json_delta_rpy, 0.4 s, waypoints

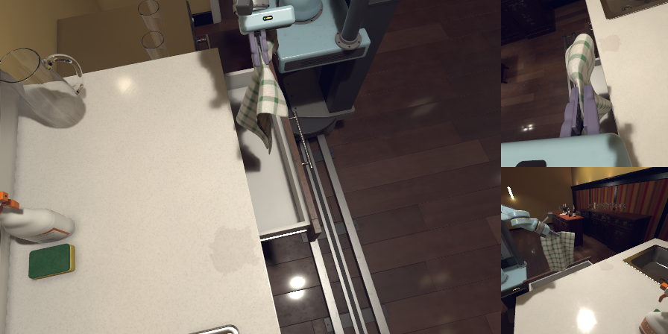R 310 497 1202, 2 81 -59, 100 -3 -1, 5. Base. Camera 399 935 1739, -4 -37 -93, -98 21 -4

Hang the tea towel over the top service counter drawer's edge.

{"arm": {"position": {"x": -32.3, "y": -1.9, "z": -142.7}, "rotation": {"roll": -1.0, "pitch": -0.1, "yaw": 2.0}, "grip": 0.00}, "base": {"forward": 0.0, "left": 0.1, "turn_left": 0.0}}
